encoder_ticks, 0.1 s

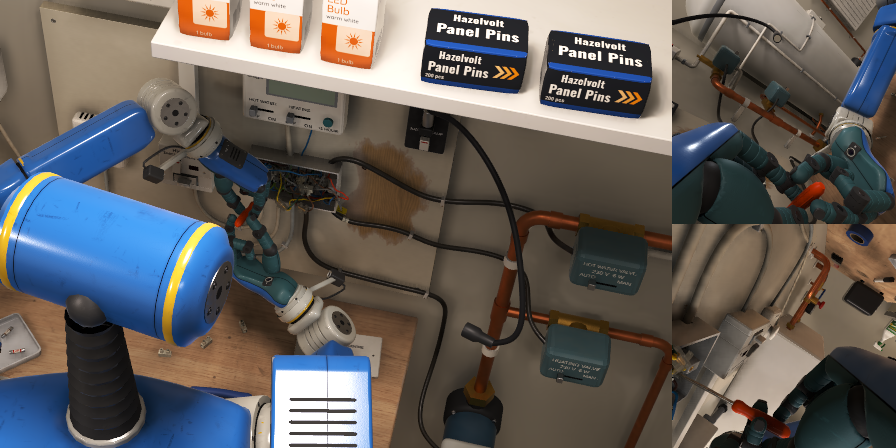R joints 17 8 -7 74 141 -66 84, 595 -77 292, 25 23 94, 17 95 -28, 7, tips 13 32 124, 15 64 126, 7 44 64. L joints 74 27 -51 71 95 -69 -51, 616 -80 301, 17 -7 -98, 17 98 -4, 0, tips 16 -37 124, 22 -55 126, 7 -45 63. Torso joints 753. Camera -590 -215 1515, 70 0 -71, 6 -100 6
2236,2144,1970,2895,3649,1298,3008,7,13,32,124,15,64,126,7,44,64,2890,2352,1463,2862,3127,1260,1466,0,16,-37,124,22,-55,126,7,-45,63,753

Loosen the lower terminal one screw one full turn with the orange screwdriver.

2252,2083,1998,2828,3700,1233,2962,8,14,31,124,16,63,126,7,44,64,2890,2351,1463,2861,3128,1259,1466,0,24,-54,118,19,-35,116,7,-46,63,753
